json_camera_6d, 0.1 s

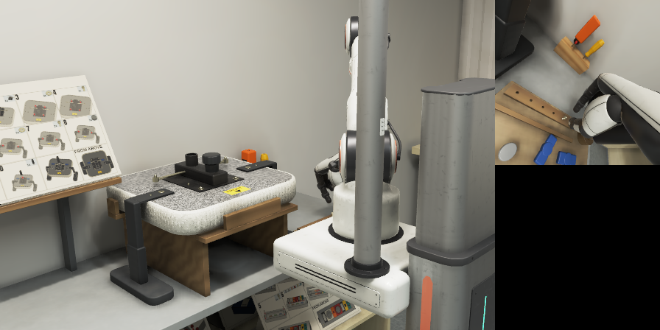R 293 120 1997, 16 90 41, -60 -25 77, 5, tips 21 47 177, 22 85 178, 9 62 106, -14 57 94, -30 56 85. Base. Camera 748, -3 -96 -27
{"arm": {"position": [0.293, 0.120, 1.997], "rotation": [-0.788, 0.364, -0.496, -0.595, -0.246, 0.765], "gripper": 0.005, "thumb": [0.021, 0.047, 0.177], "index": [0.022, 0.085, 0.178], "middle": [0.009, 0.062, 0.106], "ring": [-0.014, 0.057, 0.094], "little": [-0.030, 0.056, 0.085]}, "base": [0.000, 0.000, 0.000]}

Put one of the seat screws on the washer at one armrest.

{"arm": {"position": [0.293, 0.132, 2.001], "rotation": [-0.788, 0.364, -0.496, -0.595, -0.246, 0.765], "gripper": 0.005, "thumb": [0.021, 0.047, 0.176], "index": [0.022, 0.086, 0.178], "middle": [0.009, 0.062, 0.106], "ring": [-0.015, 0.057, 0.094], "little": [-0.030, 0.056, 0.085]}, "base": [0.000, 0.000, 0.000]}
